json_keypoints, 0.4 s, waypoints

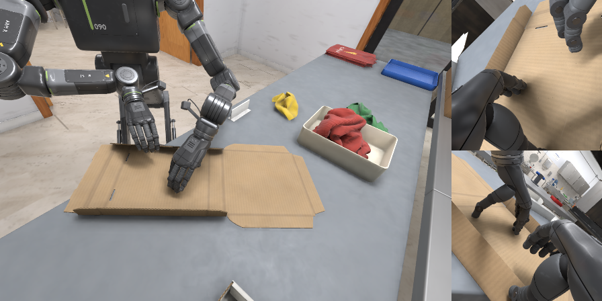R 413 114 51, 41 13 -90, 86 27 43, 59, tips 15 8 124, 21 83 125, 4 83 125, -12 84 121, -28 85 109. L 516 211 16, 3 -1 -100, -65 76 -3, 96, tips 15 9 122, 21 -104 125, 4 -103 126, -13 -107 122, -28 -103 103. Base. Camera 934 202 526, -69 21 -69, 19 98 11
{"right": {"points": [363.6, 97.4, 159.0, 378.7, 102.7, 33.6, 446.9, 124.4, 67.8], "thumb": [14.6, 8.3, 124.1], "index": [20.8, 82.8, 125.4], "middle": [4.5, 82.6, 125.4], "ring": [-12.4, 83.8, 121.5], "little": [-27.6, 85.4, 109.3]}, "left": {"points": [512.3, 212.4, 135.6, 478.7, 254.7, 13.7, 554.2, 166.7, 17.6], "thumb": [15.0, 9.2, 122.0], "index": [20.9, -104.1, 124.8], "middle": [4.3, -102.5, 125.9], "ring": [-12.8, -106.6, 121.7], "little": [-28.2, -103.5, 102.7]}, "base": [0.0, 0.0, 0.000]}

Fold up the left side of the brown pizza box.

{"right": {"points": [370.2, 92.2, 155.0, 393.6, 100.4, 33.4, 447.4, 118.6, 61.4], "thumb": [14.6, 17.3, 125.1], "index": [20.8, 82.8, 125.5], "middle": [4.4, 83.1, 125.3], "ring": [-12.5, 83.4, 121.4], "little": [-27.2, 86.1, 109.4]}, "left": {"points": [513.6, 211.1, 115.5, 475.3, 255.2, -4.4, 551.2, 167.5, -4.7], "thumb": [14.1, 7.8, 122.7], "index": [20.9, -105.9, 124.5], "middle": [2.3, -113.6, 124.9], "ring": [-12.8, -106.4, 121.7], "little": [-28.6, -105.0, 102.3]}, "base": [0.3, -0.3, 0.000]}
